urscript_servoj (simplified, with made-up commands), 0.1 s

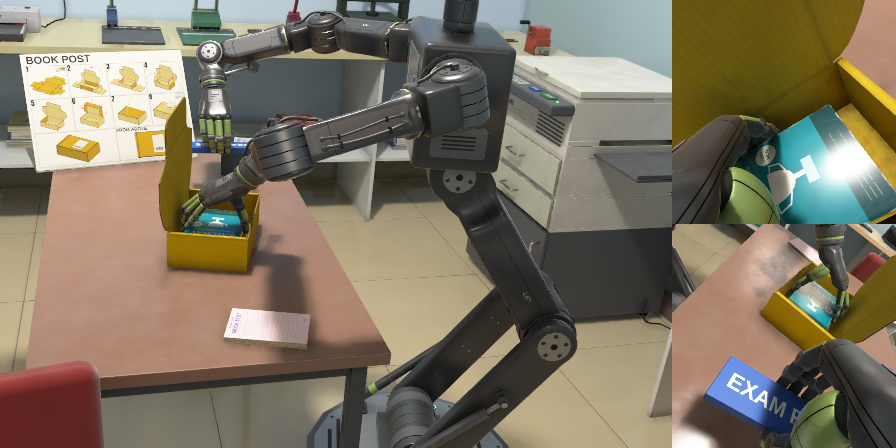R joints 85 47 -104 54 135 -83 -97, 506 -323 115, -11 0 -99, -14 99 1, 41, tips 15 20 124, 21 75 125, 4 76 125, -13 76 121, -27 72 109. L joints 75 20 -107 102 28 -69 103, 483 0 41, 4 -11 -99, -100 0 -4, 96, tips 15 15 121, 21 -112 121, 4 -110 123, -13 -111 120, -28 -103 103. Torso joints 434. Base. Camera 291 1575 762, -4 -91 -40, -100 1 8
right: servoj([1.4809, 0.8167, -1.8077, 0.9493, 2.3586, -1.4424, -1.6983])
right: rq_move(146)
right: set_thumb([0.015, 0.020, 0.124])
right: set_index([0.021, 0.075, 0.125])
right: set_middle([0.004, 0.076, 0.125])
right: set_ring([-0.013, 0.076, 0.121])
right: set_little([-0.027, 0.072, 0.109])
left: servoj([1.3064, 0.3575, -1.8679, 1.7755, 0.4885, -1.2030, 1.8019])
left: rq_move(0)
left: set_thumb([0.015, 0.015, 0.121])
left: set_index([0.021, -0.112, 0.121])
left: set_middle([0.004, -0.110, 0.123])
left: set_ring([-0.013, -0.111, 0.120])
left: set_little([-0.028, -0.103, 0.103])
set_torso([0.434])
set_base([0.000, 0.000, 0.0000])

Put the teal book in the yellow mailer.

right: servoj([1.4816, 0.8181, -1.8077, 0.9517, 2.3585, -1.4422, -1.6974])
right: rq_move(185)
right: set_thumb([0.015, 0.031, 0.122])
right: set_index([0.020, 0.068, 0.124])
right: set_middle([0.004, 0.074, 0.125])
right: set_ring([-0.013, 0.075, 0.121])
left: servoj([1.2765, 0.3436, -1.8830, 1.7211, 0.4874, -1.1605, 1.7968])
left: set_thumb([0.012, 0.001, 0.124])
left: set_index([0.021, -0.099, 0.126])
left: set_middle([0.004, -0.103, 0.125])
left: set_ring([-0.012, -0.105, 0.121])
